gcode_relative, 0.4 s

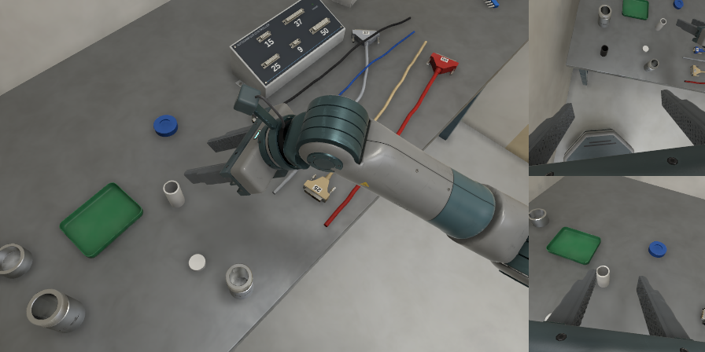R 781 -309 955, 73 13 -67, 12 -99 -5, 60. L 465 40 1217, 39 -19 -90, 9 -97 24, 128. Camera 515 -87 1475, 28 -42 -86, -83 -55 0

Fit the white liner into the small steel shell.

T1 G91 G1 X39.0 Y29.6 Z-35.4 A-2.3 B2.6 C-6.3 S60.1
T2 G91 G1 X0.0 Y0.3 Z0.0
